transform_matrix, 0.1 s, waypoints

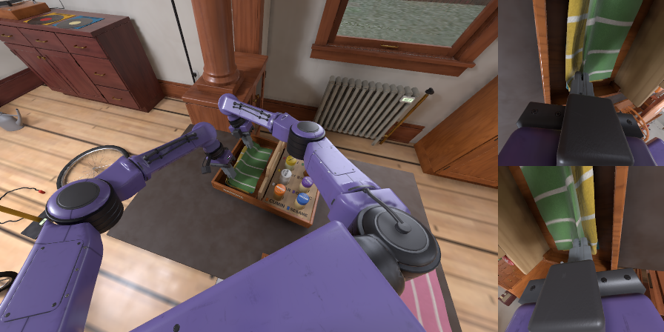R 595 -259 54, -32 -27 -91, 69 59 -42, 2. L 477 -122 52, -32 -27 -91, -69 -59 42, 2. Base. Head -25 55. Camera 116 -31 638, 52 -24 -82, -42 -91 0
right matrix: -0.648 0.692 -0.316 0.595 0.761 0.588 -0.273 -0.259 -0.003 -0.418 -0.909 0.054; gripper: 0.002
left matrix: 0.646 -0.694 -0.319 0.477 -0.763 -0.586 -0.271 -0.122 0.001 0.418 -0.908 0.052; gripper: 0.002
base: 0.000 0.000 0.000
head: -0.437 0.960

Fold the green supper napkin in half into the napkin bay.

right matrix: -0.650 0.693 -0.313 0.601 0.760 0.591 -0.271 -0.255 -0.003 -0.414 -0.910 0.053; gripper: 0.003
left matrix: 0.645 -0.696 -0.315 0.482 -0.764 -0.590 -0.262 -0.119 -0.003 0.409 -0.912 0.053; gripper: 0.003
head: -0.430 0.943
